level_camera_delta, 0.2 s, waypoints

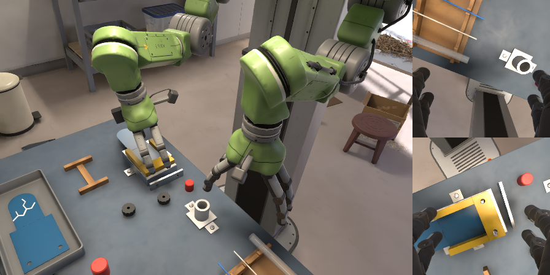R -101 478 552, 21 97 8, 32 1 -95, 112, tips 19 -64 147, 18 64 147, -18 64 147, -18 -63 147. L 100 434 375, 0 100 0, -88 0 48, 126, tips 18 74 147, 18 -74 147, -18 -74 147, -18 74 147. Base. Camera 1377, 3 62 78, 100 -5 0

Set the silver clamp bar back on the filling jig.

R507499493504447492501t500500500i500500500m500499500r500500500 L500500500
